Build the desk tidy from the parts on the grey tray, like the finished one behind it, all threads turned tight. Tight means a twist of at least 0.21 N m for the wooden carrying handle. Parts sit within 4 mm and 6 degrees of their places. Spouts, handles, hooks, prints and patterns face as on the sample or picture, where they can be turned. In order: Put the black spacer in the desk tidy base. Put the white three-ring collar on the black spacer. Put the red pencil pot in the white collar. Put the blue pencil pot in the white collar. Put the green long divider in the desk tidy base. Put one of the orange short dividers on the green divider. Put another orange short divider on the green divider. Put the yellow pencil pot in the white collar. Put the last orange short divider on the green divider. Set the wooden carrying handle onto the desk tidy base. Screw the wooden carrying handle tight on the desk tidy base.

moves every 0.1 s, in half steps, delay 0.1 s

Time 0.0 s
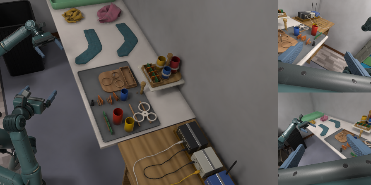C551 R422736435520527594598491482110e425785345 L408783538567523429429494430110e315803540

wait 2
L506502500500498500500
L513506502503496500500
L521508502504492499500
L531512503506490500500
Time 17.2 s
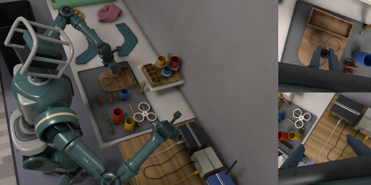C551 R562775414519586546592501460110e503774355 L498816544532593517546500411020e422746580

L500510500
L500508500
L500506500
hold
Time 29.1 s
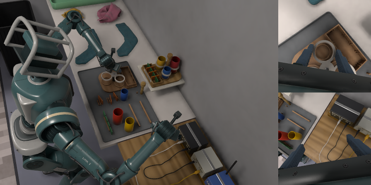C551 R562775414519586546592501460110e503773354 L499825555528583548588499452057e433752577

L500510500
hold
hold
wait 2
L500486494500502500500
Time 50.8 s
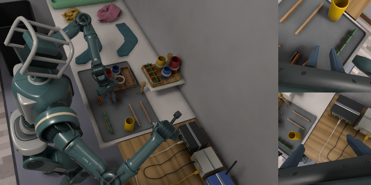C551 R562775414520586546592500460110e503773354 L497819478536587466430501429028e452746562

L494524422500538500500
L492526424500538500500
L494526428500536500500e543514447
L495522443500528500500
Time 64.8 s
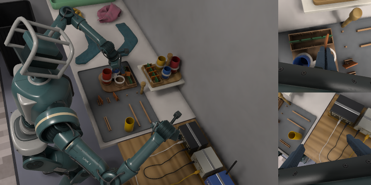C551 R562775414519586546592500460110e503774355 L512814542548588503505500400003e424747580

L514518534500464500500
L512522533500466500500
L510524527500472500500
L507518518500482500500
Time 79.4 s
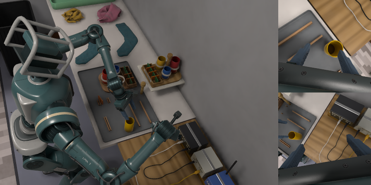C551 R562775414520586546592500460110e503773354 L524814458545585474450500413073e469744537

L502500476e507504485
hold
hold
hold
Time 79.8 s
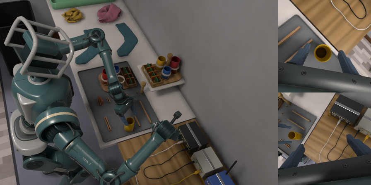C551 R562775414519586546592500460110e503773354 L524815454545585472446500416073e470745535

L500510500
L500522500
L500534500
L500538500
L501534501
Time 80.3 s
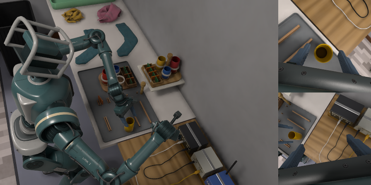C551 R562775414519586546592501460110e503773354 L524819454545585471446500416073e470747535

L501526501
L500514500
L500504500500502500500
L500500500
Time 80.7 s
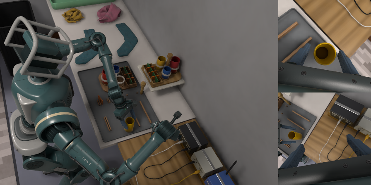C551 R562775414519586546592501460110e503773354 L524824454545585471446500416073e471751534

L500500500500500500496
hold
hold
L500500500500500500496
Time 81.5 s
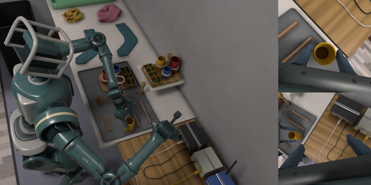C551 R562775414519586546592501460110e503773354 L524824454544585471446500416061e471751534

hold
L500500500500500500496
hold
L500500500500500500496
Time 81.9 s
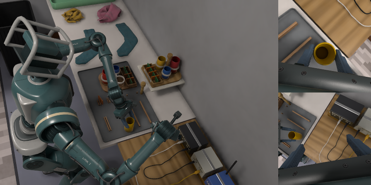C551 R562775414519586546592501460110e503773354 L524824454544585471446500416053e471751534

hold
L500500500500500500496
hold
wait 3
L500482503
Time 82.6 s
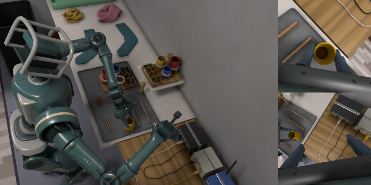C551 R562775414519586546592501460110e503773354 L524824454544585471446500416049e471751534

L498464510500498500500
L493450538500490500500
L487448569500480500500e468456551
L482458593500474500500e458458563
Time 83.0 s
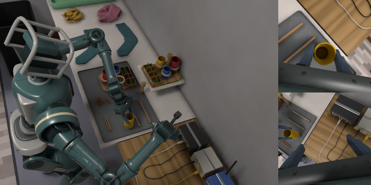C551 R562775414519586546592501460110e503773354 L523817459546585473450500413049e469747537

L479474604500472500500
L478484609500470500500
L476486610501470501500
L476484610501470501500e441484563
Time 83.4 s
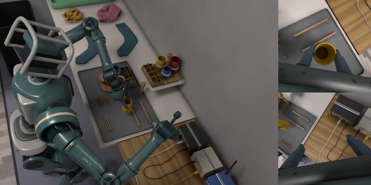C551 R562775414519586546592501460110e503773354 L518811484551585484471500404049e457740555

L478482609500470500500e437484559
L478484609500470500500e434488556
L476486610501470501500e432494553
L476484610501468501500e430498549
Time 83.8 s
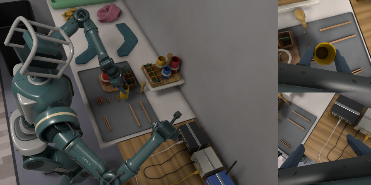C551 R562775414519586546592501460110e503773354 L514807507553585496492500400049e443738567

L476486610500468500500e429502545
L478494609500470500500e429502539
L478502603500472500500
L482508579501478501500
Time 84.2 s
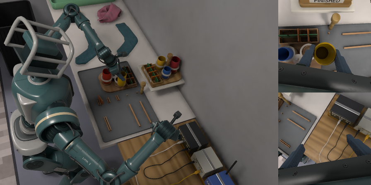C551 R562775414519586546592500460110e503773354 L510806527553585506512499401049e431738574

L488508554501486501500
L494506525500492500500
hold
hold
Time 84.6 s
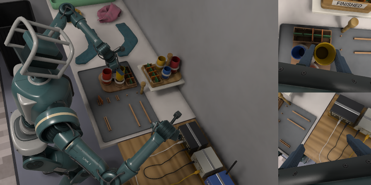C551 R562775414519586546592501460110e503774355 L508807537552585511521499402049e424741578

hold
L500500500
L500502500
L500508500
L500514500
L500522500
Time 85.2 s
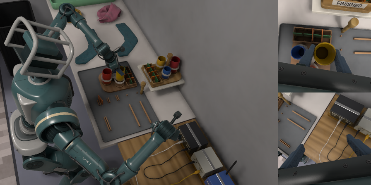C551 R562775414519586546592501460110e503774355 L508808537552585511521500402049e424741578

L500528500
L500540500
L500548500e511514500
L500542500
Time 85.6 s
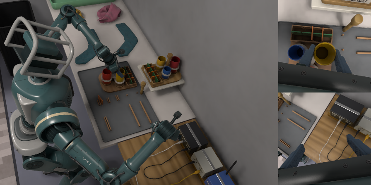C551 R562775414519586546592501460110e503774355 L508814537552585511521500402049e425744578

L500528500
L500520500
L500514500
L500508500
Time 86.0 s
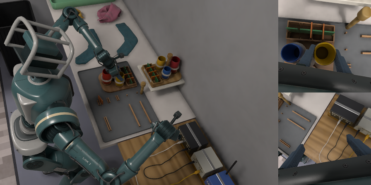C551 R562775414519586546592500460110e503773354 L508821537552585511521499402049e428747578

hold
hold
L499502501501500501512
hold
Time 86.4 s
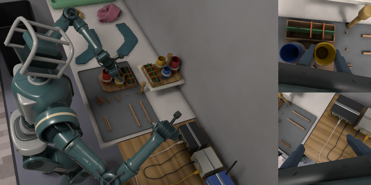C551 R562775414519586546592500460110e503773354 L508821537552585511521500402052e428747578

L500502500
hold
hold
hold
L500482500
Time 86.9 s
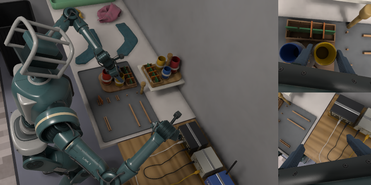C551 R562775414519586546592501460110e503773354 L508822537551585511521500402061e428747578

L499464499500502500496
L493440490500510500500
L486430483499518501496
L476450473499526504500e472472503
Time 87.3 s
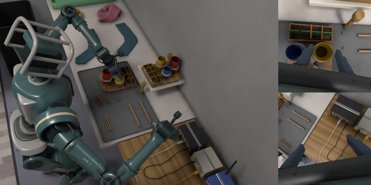C551 R562775414519586546592501460110e503773354 L506811535552585508515500401054e424743579

L471484467500532506496
L469506463500536506500
L469512463500536506496
L466514463501536507500
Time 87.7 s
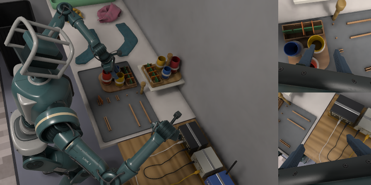C551 R562775414519586546592501460110e503774355 L501809529550587497494501400046e421741579

L466514463501536507496
L466512463501536507500
L466512463501536507496e500498500
L468512464501536507500e501492499
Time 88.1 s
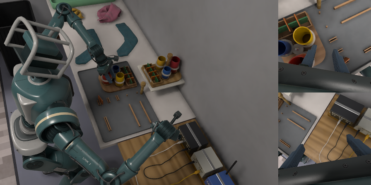C551 R562775414519586546592501460110e503773355 L493812520542589486465501406038e419742580

L468512464503536506496
L465516464503538506500
L465522464503538506496
L466530466503536506500
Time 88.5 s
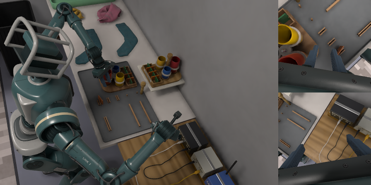C551 R562775414519586546592500460110e503774355 L486816513534591477441502419030e421742580

L466536466503536506496
L468542467504536504500
L468546470504532504500e531510492
L475538477503526503500
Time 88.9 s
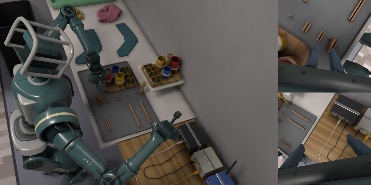C551 R562775414519586546592501460110e503773355 L479824506524593473423502436026e426744578

L483524483501518501500
L492512491
L497504497
hold
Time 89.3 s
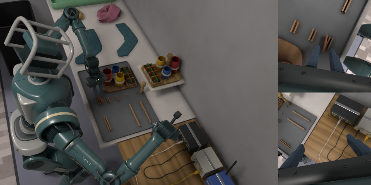C551 R562775414519586546592501460110e503773354 L477828504521594472418502443026e429745578

hold
L500514500
L500526500
L500534500
L501530501
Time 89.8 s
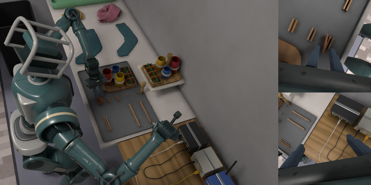C551 R562775414519586546592501460110e503773354 L477832504521594472418501443026e430748577

L500520500
hold
L500500500
L500498500500500500494
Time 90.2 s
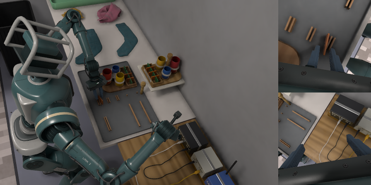C551 R562775414519586546592500460110e503773354 L477835503521594472418501442026e431750577

hold
L500500500500500500494
hold
L500500500500500500495
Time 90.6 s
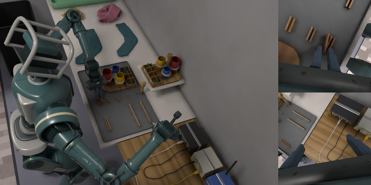C551 R562775414519586546592500460110e503773354 L477834503521594472418501442015e431750577

hold
L500500500500500500497
hold
L500500500500500500497
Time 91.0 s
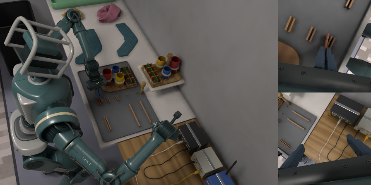C551 R562775414519586546592501460110e503773354 L477834503521594472418501442004e431750577

hold
hold
L503482503500500500504
L506460509500494500500e484474501
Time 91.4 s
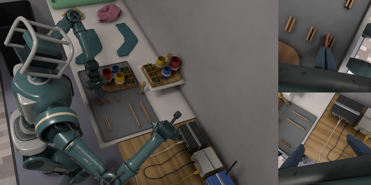C551 R562775414519586546592501460110e503773354 L477834504521594472418501442003e431750577

L518434527500482500500e466460508
L531420546500468500500e453458509
L538416558500462500500
L538424558500460500500
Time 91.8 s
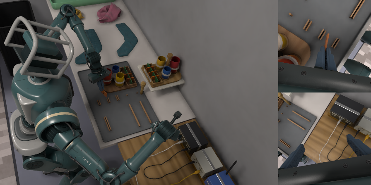C551 R562775414519586546592500460110e503774355 L482818512526593476431501428003e421741579

L538434558500460500500
L539446560500458500500
L539458560500458500500
L538468558500460500500
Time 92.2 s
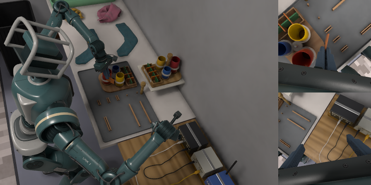C551 R562775414519586546592501460110e503774355 L489807523532593483452501412003e416739580

L536476560500460500500e499486496
L536480560501460501500
L536482560501460501500
L536484560500460500500
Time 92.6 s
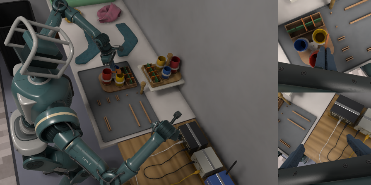C551 R562775414519586546592500460110e503773354 L497802535534594493479500402003e415736579

L538486561501460499500
L536496560501460499500
L535518558500460500500
L535542558500460500500
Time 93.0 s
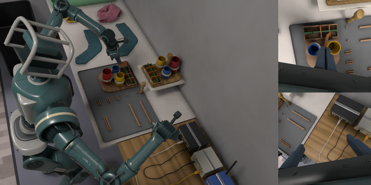C551 R562775414519586546592500460110e503773354 L505800548535594503508500400003e418735579

L531570554501464499500e535514493
L526588544501470499500e537524495
L518578530500480500500e528536500
L511556517500488500500e516540504
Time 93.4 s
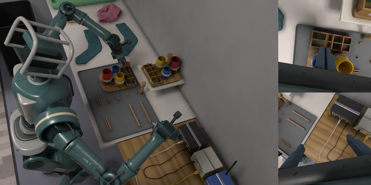C551 R562775414520586546592500460110e503773354 L511815558533594511532500405003e425739577

L504528507
hold
hold
hold
L499506501
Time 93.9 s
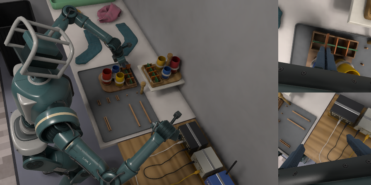C551 R562775414519586546592500460110e503773354 L512820560533594512535500406003e427744578

L499516501
L499524501501500501500
L500526500
L500522500
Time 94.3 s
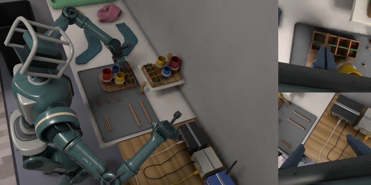C551 R562775414519586546592500460110e503773354 L512823560533594513535500406003e427745578

L499516499
L499512499
L501510499
hold
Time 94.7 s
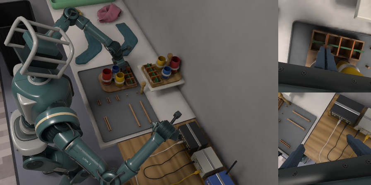C551 R562775414519586546592500460110e503773354 L512827560533594513535501406003e429747578

L500502500
hold
hold
L500508500
L500518500
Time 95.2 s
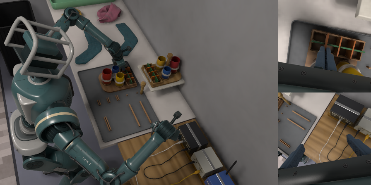C551 R562775414519586546592501460110e503773354 L512828560533594513535501406003e429747578

L500520500
L500516500500500500512
L500508500
hold
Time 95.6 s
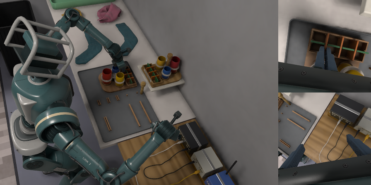C551 R562775414519586546592501460110e503773354 L512831559533594513535501406013e430749578

hold
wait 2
L501482499
L507462493499500501539
L526444469497498506500
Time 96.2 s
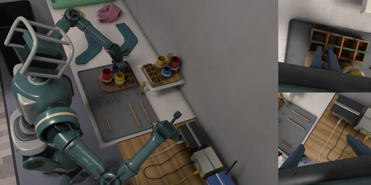C551 R562775414519586546592501460110e503773354 L512829559533594513535501406016e429747578

L544438445494494514500
L560438430493494518500e583468447
L563444424491494520500
L564454420491492520500
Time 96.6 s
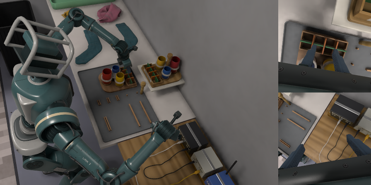C551 R562775414519586546592500460110e503773354 L521817548523597510538500408052e444742568

L566466416491492520500
L570482414490492518500
L569494416490492518500
L554504433490494515500
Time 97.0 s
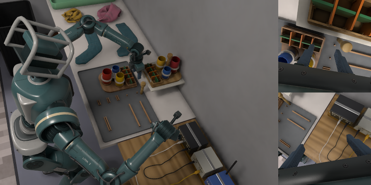C551 R562775414520587546592500460110e503773354 L535811530508600504544500410054e462744549

L537506455493496510500
L519504482
hold
L501500501
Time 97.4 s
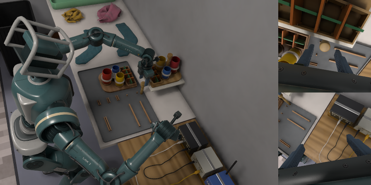C551 R562775414519586546592500460110e503773354 L541812522501600500546499411054e468748540

hold
L500502500
L499512501
L500522503501500501500
L500534503
